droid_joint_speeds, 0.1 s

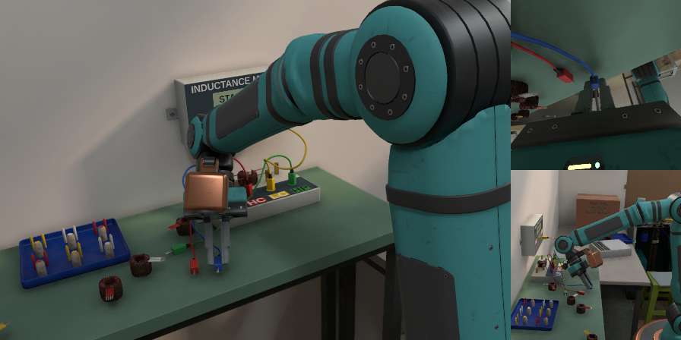R joints 10 6 110 17 98 -155, 566 -25 32, -49 37 -79, -61 -79 0, 13. Camera -65 363 488, 74 -56 -37, -63 -78 -6

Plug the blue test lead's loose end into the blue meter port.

[0.26, -0.23, 0.17, 0.52, -0.37, 1.02, 1.00]
